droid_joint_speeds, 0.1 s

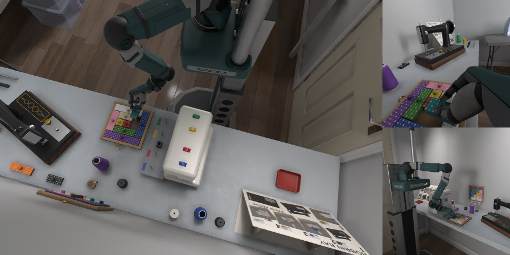R joints -38 85 125 -88 61, 347 271 79, 9 74 -67, 99 -11 1, 3, tips 16 33 124, 16 57 125, 7 45 66. Torso joints 838. Base. Camera 67 695 1141, 0 -33 -94, -99 -14 5

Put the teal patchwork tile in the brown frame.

[-0.16, 0.05, -0.29, 0.28, -0.05, 1.00, 0.000, 0.000, 0.000, 0.000, 0.000, 0.000, 0.000, 0.000, 0.000, 0.000, 0.000, 0.000, 0.00]
